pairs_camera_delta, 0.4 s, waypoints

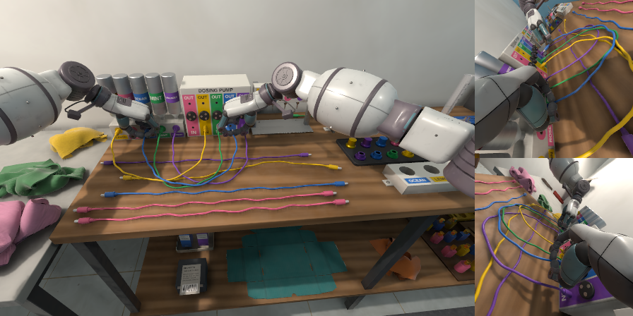R -18 -85 742, -23 59 77, -97 -17 -16, 0, tips 26 49 135, 35 66 135, 9 56 79. L -322 -76 767, 4 63 78, -97 20 -11, 0, tips 25 -48 134, 27 -68 135, 9 -55 89. Base. Head -5 38. Camera 1248, 0 -79 -62

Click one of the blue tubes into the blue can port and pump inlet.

R: position x=+0 y=-1 z=+0 thumb thumb_x=+1 thumb_y=+14 thumb_z=-9 index index_x=-4 index_y=-11 index_z=-7 middle middle_x=+0 middle_y=+0 middle_z=+1 | L: position x=+0 y=-4 z=+5 rotation rx=+0.0 ry=+0.4 rz=+1.8 thumb thumb_x=+0 thumb_y=-5 thumb_z=-2 index index_x=+0 index_y=+4 index_z=-1 middle middle_x=+0 middle_y=+0 middle_z=+0 | base forward=+0 left=+0 turn_left=+0.0 | head pan=+0.1 tilt=+0.0
